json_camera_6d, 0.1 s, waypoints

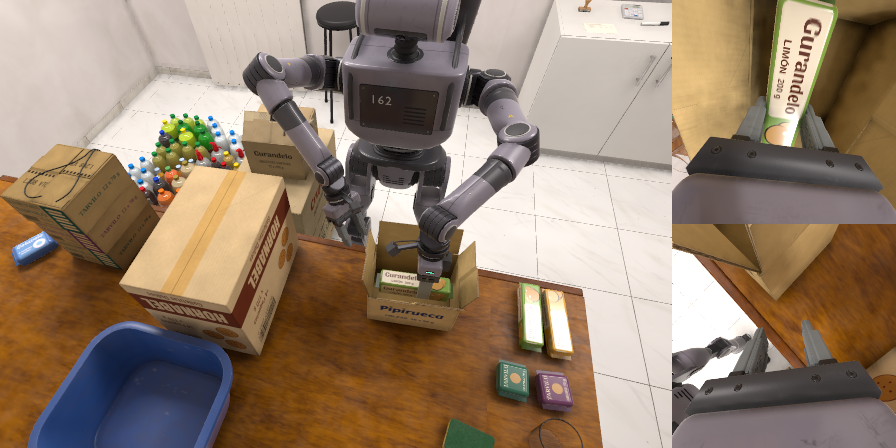R 52 33 1058, 34 80 50, -73 56 -39, 49. L 215 149 923, 2 72 70, 19 -69 70, 48. Camera 970, -6 -61 -79
{"right": {"position": [0.052, 0.033, 1.058], "rotation": [0.589, 0.239, -0.772, -0.735, 0.555, -0.389], "gripper": 0.049}, "left": {"position": [0.215, 0.149, 0.923], "rotation": [-0.981, -0.121, 0.152, 0.193, -0.688, 0.700], "gripper": 0.048}}

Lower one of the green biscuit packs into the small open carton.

{"right": {"position": [0.052, 0.031, 1.058], "rotation": [0.591, 0.237, -0.771, -0.734, 0.554, -0.393], "gripper": 0.049}, "left": {"position": [0.218, 0.193, 0.965], "rotation": [-0.981, -0.117, 0.152, 0.191, -0.684, 0.704], "gripper": 0.039}}
